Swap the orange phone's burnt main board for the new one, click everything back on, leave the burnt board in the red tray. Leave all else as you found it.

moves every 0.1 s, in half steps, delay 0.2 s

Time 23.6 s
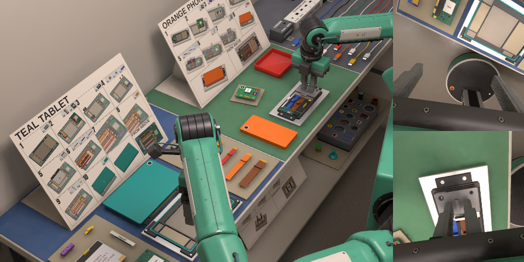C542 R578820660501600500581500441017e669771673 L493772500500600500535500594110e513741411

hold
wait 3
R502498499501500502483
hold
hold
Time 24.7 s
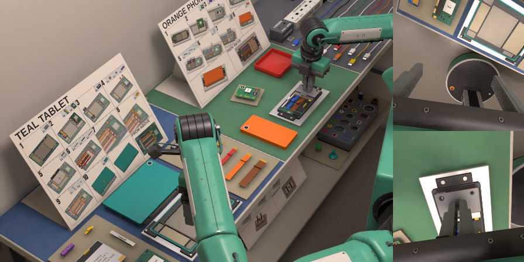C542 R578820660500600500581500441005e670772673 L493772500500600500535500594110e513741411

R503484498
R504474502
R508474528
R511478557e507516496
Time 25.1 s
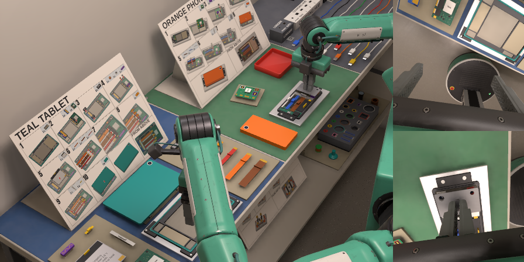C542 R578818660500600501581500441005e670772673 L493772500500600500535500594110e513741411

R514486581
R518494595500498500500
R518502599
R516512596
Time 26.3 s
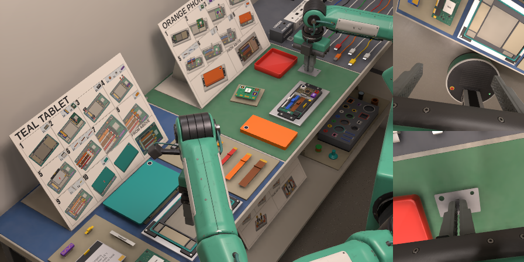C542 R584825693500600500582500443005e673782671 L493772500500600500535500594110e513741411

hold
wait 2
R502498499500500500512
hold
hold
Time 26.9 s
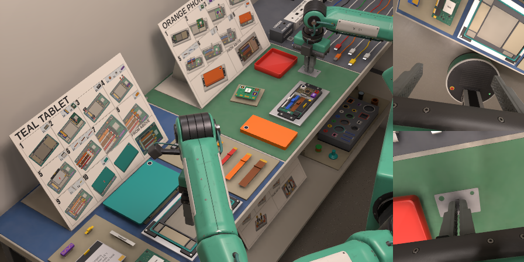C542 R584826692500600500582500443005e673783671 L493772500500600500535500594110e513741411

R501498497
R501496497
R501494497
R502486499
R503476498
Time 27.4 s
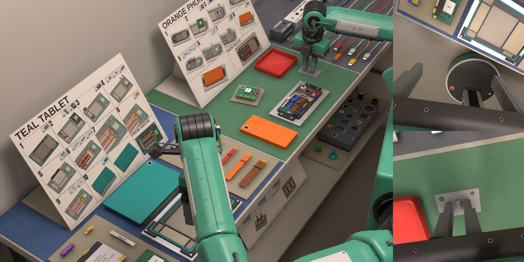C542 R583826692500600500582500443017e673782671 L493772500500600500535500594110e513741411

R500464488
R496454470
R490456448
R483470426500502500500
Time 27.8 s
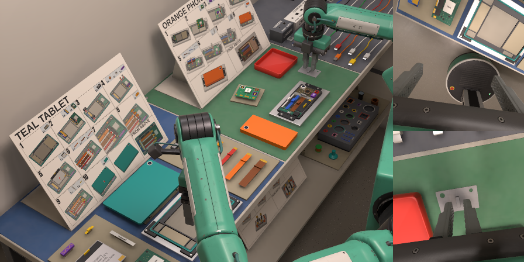C542 R583822692500600500582500443017e673782671 L493772500500600500535500594110e513741411

R480484414500502500512
R480494409
R482498408
R480500409
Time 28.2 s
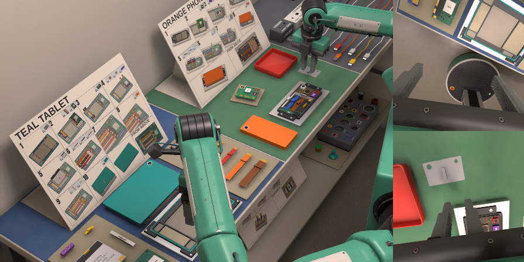C542 R580816678500600501582500442029e671777672 L493772500500600500535500594110e513741411

R481502415498502501500
R483508426e469426507
R490514448e474450504
R496518474e482474501
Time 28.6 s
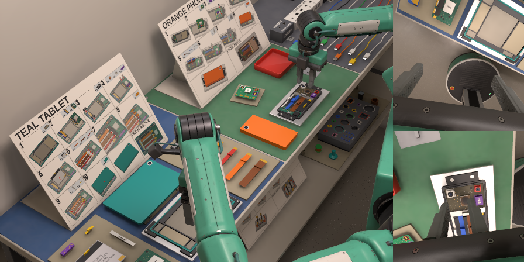C542 R575816660500600501581500442029e667764674 L493772500500600500535500594110e513741411

R500516496e496490500
R502514499
R502508499
hold
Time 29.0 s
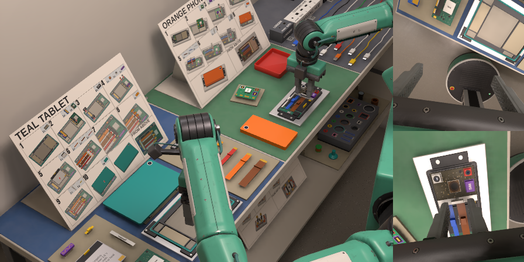C542 R574819654500600500581500441029e664757675 L493772500500600500535500594110e513741411

R502500499
hold
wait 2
R502498499500500500471
hold
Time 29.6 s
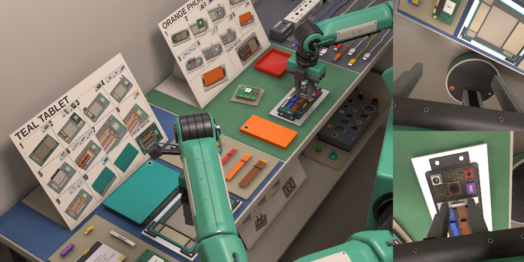C542 R574821654500600500581500441029e664758675 L493772500500600500535500594110e513741411

hold
hold
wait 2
R503494498
R503484498
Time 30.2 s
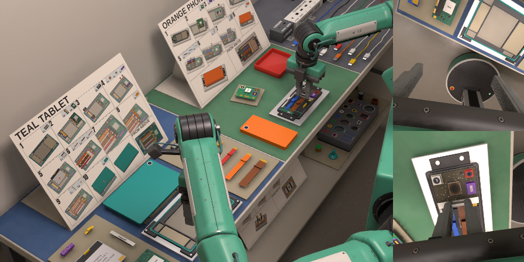C542 R574821654500600500581500441019e664757675 L493772500500600500535500594110e513741411

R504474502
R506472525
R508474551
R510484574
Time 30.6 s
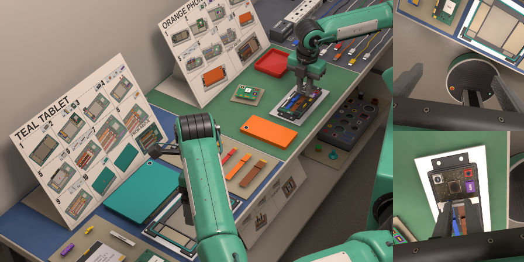C542 R574817655500600500581500441019e665758675 L493772500500600500535500594110e513741411

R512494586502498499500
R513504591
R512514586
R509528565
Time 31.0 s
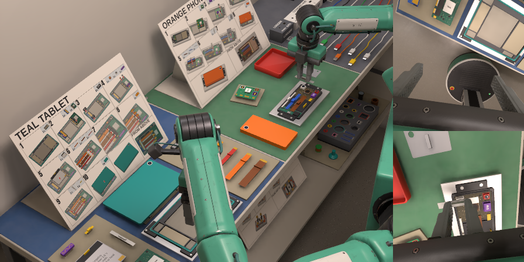C542 R576815670500600499582500442020e668767674 L493772500500600500535500594110e513741411

R507540543503498501500
R504538519
R503528505
R502516499500500500500
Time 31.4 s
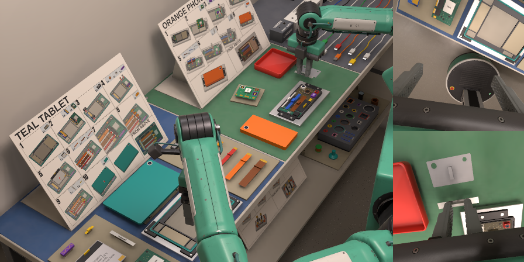C542 R578822683500600500582500443019e670773673 L493772500500600500535500594110e513741411

R501508497
R501502497
hold
hold
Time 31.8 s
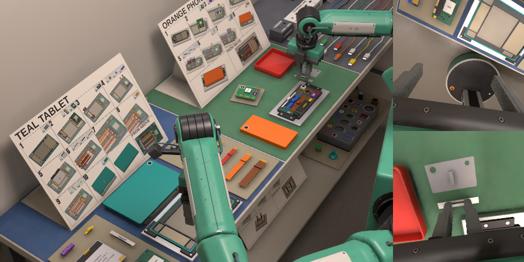C542 R577826683500600500582500443019e670773673 L493772500500600500535500594110e513741411

R503500498500500500510
hold
hold
R501498497
R501496497
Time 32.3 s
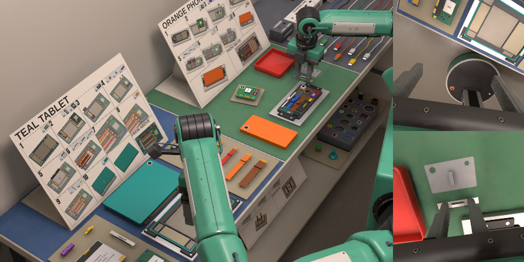C542 R578826683501600500582499443029e670773673 L493772500500600500535500594110e513741411

R501494497
R502488499
R503476498
R502464492501492502500
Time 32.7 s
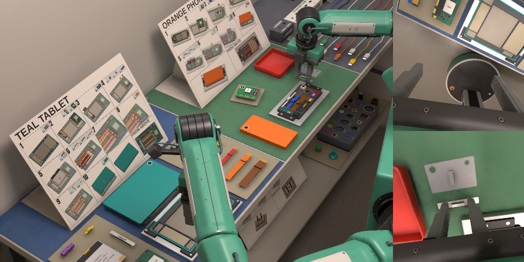C542 R577826683500600500582500443029e670773673 L493772500500600500535500594110e513741411

R499456479500478500500
R493460462500458500500
R489470443502436499500
R488482430500420500493
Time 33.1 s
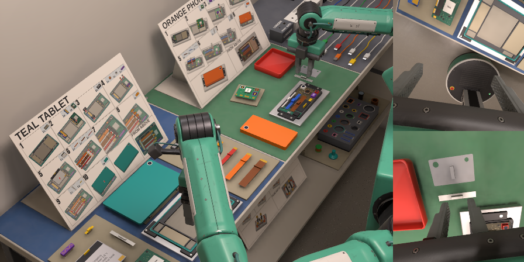C542 R577820681500600500586500449029e670773673 L493772500500600500535500594110e513741411

R487490428500410500500
R486496427500408500500e477438505
R486498427501408497500e473434505
R486500427499410498500e464436503
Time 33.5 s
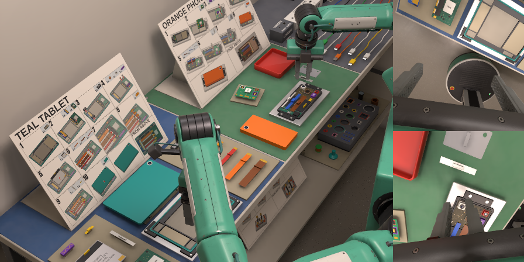C542 R574815669500600500600500501022e667764674 L493772500500600500535500594110e513741411

R486500427500414500500e465434500
R487504433500426500500e462440499
R491508442498444501500
R495514461498466501500
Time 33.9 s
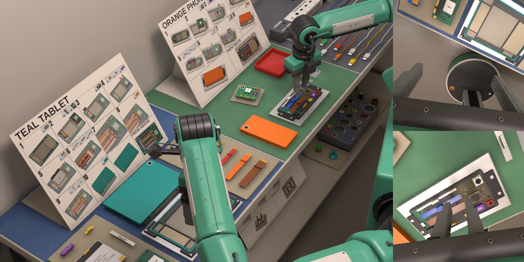C542 R571816654500600501579499562022e661751675 L493772500500600500535500594110e513741411

R499516482
R500516496
R500514500500500500500
R502508499
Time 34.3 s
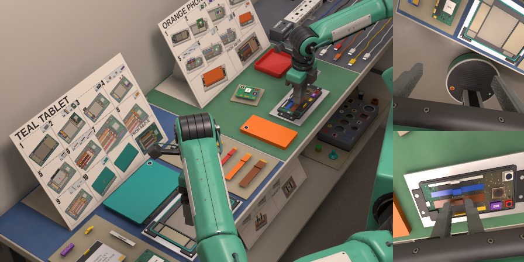C542 R569819645500600500559500581022e656745675 L493772500500600500535500594110e513741411

R502502499
hold
hold
hold
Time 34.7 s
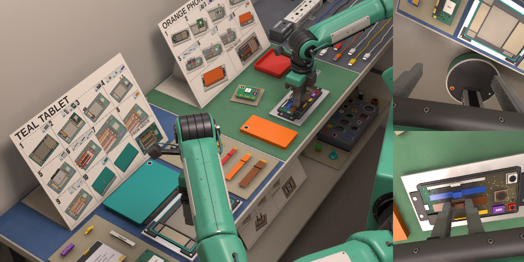C542 R569821646500600500559500581022e655744675 L493772500500600500535500594110e513741411

hold
R503498501
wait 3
R502498499500500500478
hold
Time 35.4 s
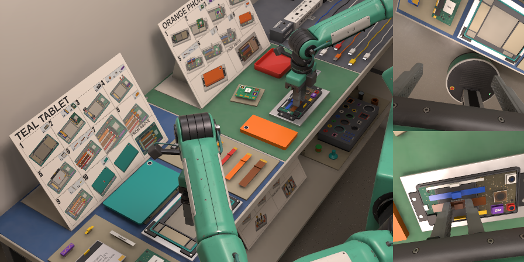C542 R569821646500600500559500581022e655745675 L493772500500600500535500594110e513741411

hold
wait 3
R501492497
R501480497
R511470510
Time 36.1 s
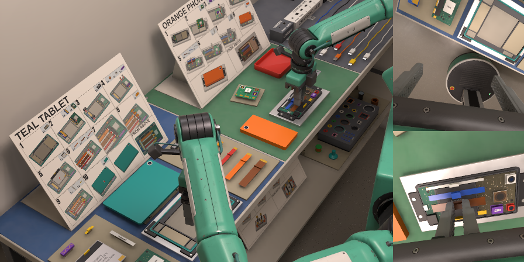C542 R569821646500600500559500581013e655745675 L493772500500600500535500594110e513741411

R525468534
R542474558
R556486576
R560494583e554670481
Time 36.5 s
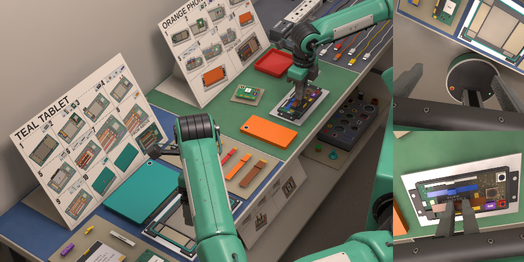C542 R571816649500600500558500581013e660750675 L493772500500600500535500594110e513741411

R561498585502498499500e542638472
R561504585e539578472
R562510584e543538474
R553520573e543512479
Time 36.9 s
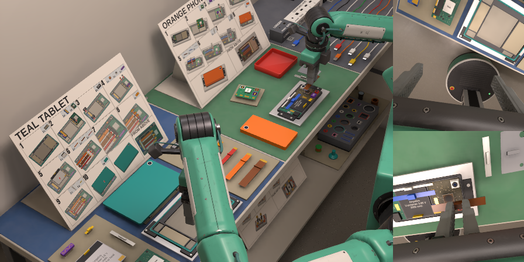C542 R584814667499600499557502582013e675787669 L493772500500600500535500594110e513741411

R539538553e535502484
R521544531e524494490
R508534514e514488496
R504520502
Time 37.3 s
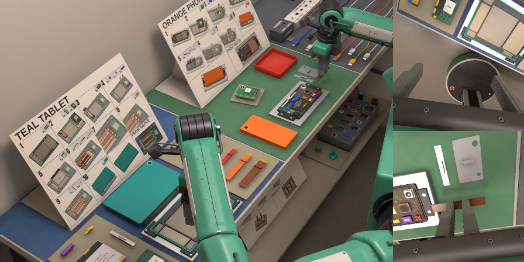C542 R593819680499600499558501582013e681789665 L493772500500600500535500594110e513741411

R502512499
R501506497
hold
hold
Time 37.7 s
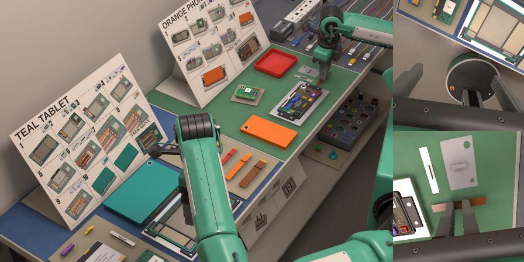C542 R594825682500600500558500582013e684789665 L493772500500600500535500594110e513741411

R502498499
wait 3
R501498497500500500510
R501498497500500500509
hold
hold
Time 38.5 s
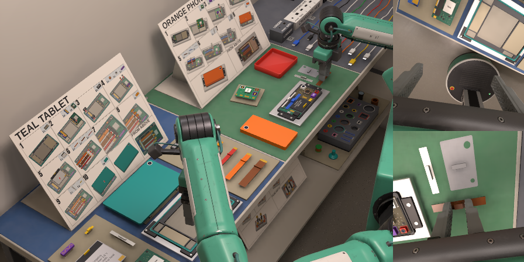C542 R594825682500600500558500582022e684789665 L493772500500600500535500594110e513741411

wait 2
R501494497
R501482497
R498466492
R483454475
R467456457
R450470437
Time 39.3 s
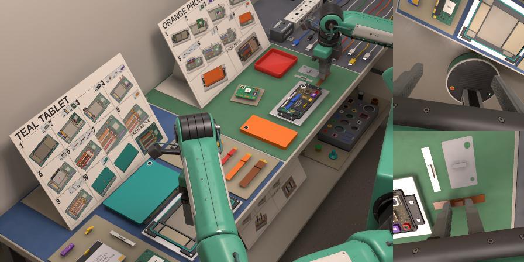C542 R594821681500600500558500582022e682787666 L493772500500600500535500594110e513741411

R439484427
R436494422
R436498422
R436500422498502501500
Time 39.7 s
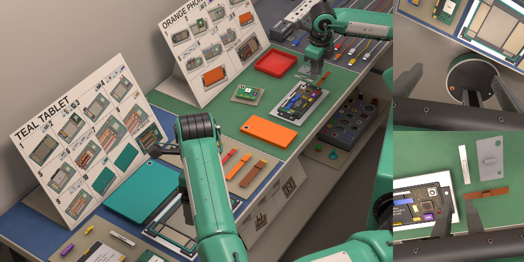C542 R584816670500600500558500582022e675777671 L493772500500600500535500594110e513741411

R438502425
R449508435e425420508
R463514450e439450504
R482518474
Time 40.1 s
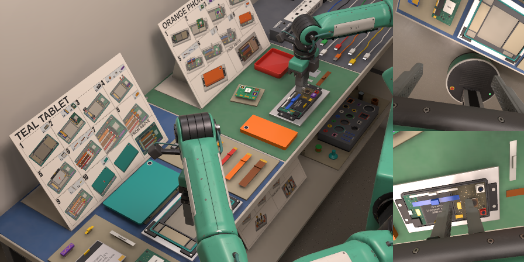C542 R570816655500600500558499581022e661756675 L493772500499600500535500594110e513741411

R495518491
R502514499
R500508500
R500504500
